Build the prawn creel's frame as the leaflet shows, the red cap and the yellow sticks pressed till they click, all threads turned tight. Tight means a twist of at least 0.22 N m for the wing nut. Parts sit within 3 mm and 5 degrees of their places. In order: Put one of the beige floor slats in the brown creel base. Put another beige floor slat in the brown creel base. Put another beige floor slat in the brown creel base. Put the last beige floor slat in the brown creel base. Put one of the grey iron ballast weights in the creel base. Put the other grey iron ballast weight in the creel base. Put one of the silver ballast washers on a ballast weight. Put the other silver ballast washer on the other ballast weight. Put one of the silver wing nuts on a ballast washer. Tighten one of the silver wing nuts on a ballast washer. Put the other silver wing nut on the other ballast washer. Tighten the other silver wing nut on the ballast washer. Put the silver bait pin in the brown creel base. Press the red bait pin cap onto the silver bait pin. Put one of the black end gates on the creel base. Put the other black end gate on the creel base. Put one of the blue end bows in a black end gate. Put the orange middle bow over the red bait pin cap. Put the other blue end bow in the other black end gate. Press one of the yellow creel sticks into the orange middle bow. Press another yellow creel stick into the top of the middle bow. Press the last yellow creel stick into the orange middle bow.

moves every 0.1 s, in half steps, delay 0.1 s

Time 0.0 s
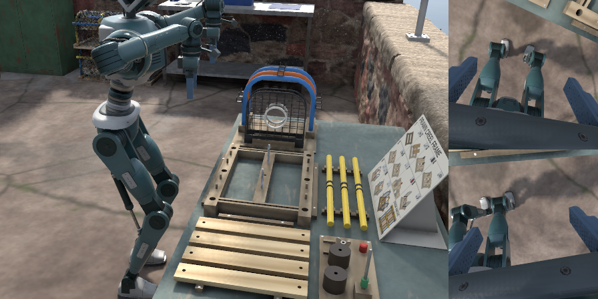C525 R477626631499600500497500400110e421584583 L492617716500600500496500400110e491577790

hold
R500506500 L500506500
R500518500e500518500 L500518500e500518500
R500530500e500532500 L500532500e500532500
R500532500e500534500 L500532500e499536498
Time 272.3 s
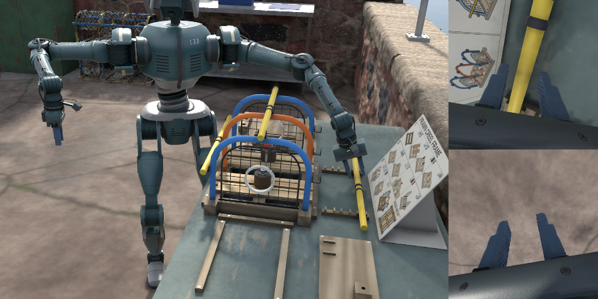C525 R354678639500600499517499401034e323610706 L626700620535593493408536518037e579617687

L507516499
L503508500
hold
L500500500
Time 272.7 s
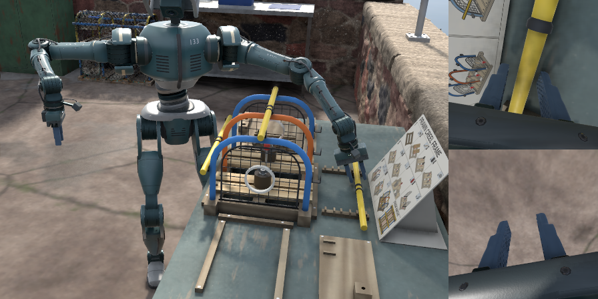C525 R354678639500600499517499401034e323610706 L627703620535593493408536518037e578619685

L500500500500500500463
hold
hold
hold
hold
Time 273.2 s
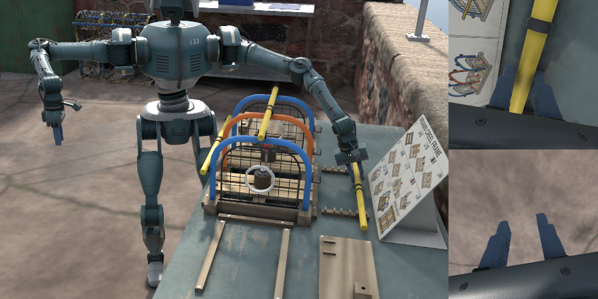C525 R354678639500600499517499401034e323610706 L627703620535593493408536518019e578619685

hold
hold
hold
L503484500
L500468500500500500500
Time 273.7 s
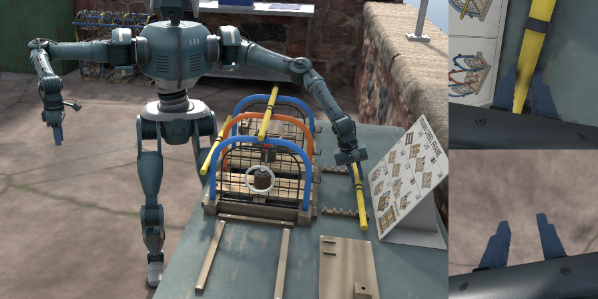C525 R354678639500600499517499401034e323610706 L627702620535594493408535518019e578619686

L493448501501500504500e512462511
L483434501503500513500
L473414505504500523500
L464404507505500530500
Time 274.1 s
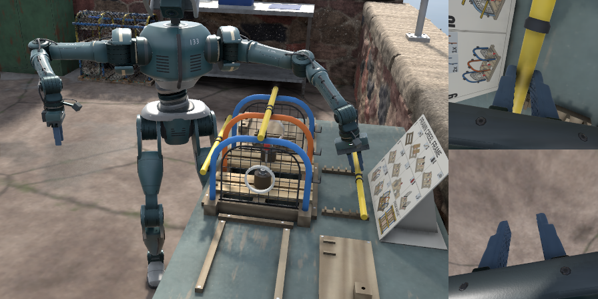C525 R354678639500600499517499401034e323610706 L624688621527596495406527519019e581611689

L458396506506500532500
L453398506506500532500
L437412509505500527500
L421432515502500521500e513464534
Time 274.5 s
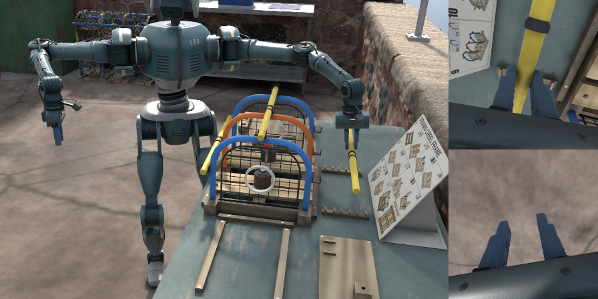C525 R354678639500600499517499401034e323610706 L614667622505600499402505519019e583603693

L409460517500500513500
L408484515
L419500513
L438506510
